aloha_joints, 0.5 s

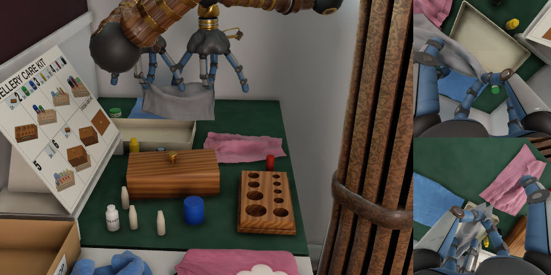R joints 12 53 -86 100 54 -100 -46, 521 129 172, -2 0 -100, -64 77 1, 0, tips 0 -11 174, 115 0 177, 0 8 173, -116 0 177. L joints 58 50 -85 103 52 -102 -12, 640 286 173, -1 0 -100, -64 77 1, 0, tips 0 11 175, 116 0 177, 0 -9 173, -116 0 177. Torso joints 506. Base. Camera -606 882 652, 75 -49 -44, -55 -83 -1
[1.015, 0.880, -1.489, 1.793, 0.900, -1.783, -0.204, 0.00, 0.000, 0.011, 0.175, 0.116, 0.000, 0.177, 0.000, -0.009, 0.173, -0.116, 0.000, 0.177, 0.214, 0.918, -1.497, 1.745, 0.944, -1.738, -0.808, 0.00, 0.000, -0.011, 0.174, 0.115, 0.000, 0.177, 0.000, 0.008, 0.173, -0.116, 0.000, 0.177, 0.506, 0.000, 0.000, 0.000]

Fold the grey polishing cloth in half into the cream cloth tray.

[1.072, 0.919, -1.493, 1.748, 0.927, -1.785, -0.284, 0.00, 0.000, 0.001, 0.169, 0.116, 0.000, 0.177, 0.000, 0.003, 0.165, -0.116, 0.000, 0.176, 0.079, 0.930, -1.427, 1.624, 0.971, -1.699, -0.807, 0.00, 0.000, -0.002, 0.169, 0.115, 0.000, 0.177, 0.000, -0.005, 0.164, -0.116, 0.000, 0.177, 0.505, 0.000, 0.000, 0.000]
